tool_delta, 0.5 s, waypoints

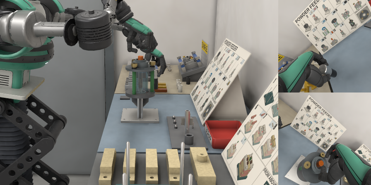R 10 233 1399, -1 100 1, 100 1 0, 16, tips 17 25 106, 17 69 107, 6 44 74, -10 40 66, -21 39 60. L 71 366 1680, 1 100 0, -100 1 2, 25, tips 15 -26 124, 24 -65 126, 5 -67 125, -10 -42 56, -22 -42 51. Base. Camera 475, 0 26 97, 100 -1 0

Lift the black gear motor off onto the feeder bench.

R500500500500500500501t500499500i500500500m500500500r499500500l500500500 L493499541500500500485t504462483i497520492m500517493r500500500l501501501 B500500500
